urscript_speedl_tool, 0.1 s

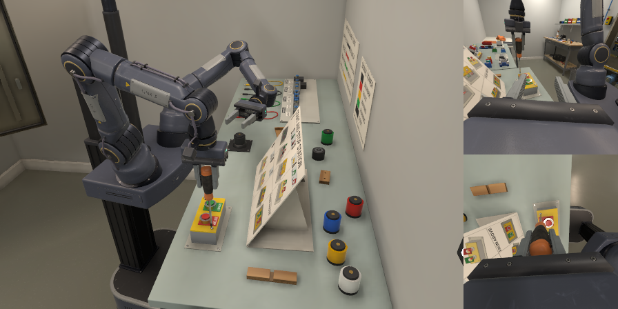R -88 551 759, 0 100 0, -98 0 20, 32. L -8 539 1091, -55 8 -83, -83 0 55, 56. Base. Camera 769, -2 52 85, 100 4 0

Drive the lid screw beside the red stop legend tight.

speedl(in_tool([0.000, 0.000, 0.000, 0.00, 0.00, 0.00]), a=5) # right
rq_move(255) # right
speedl(in_tool([0.000, 0.000, 0.000, 0.00, 0.00, 0.00]), a=5) # left
rq_move(125) # left
set_base([0.000, 0.000, 0.00])
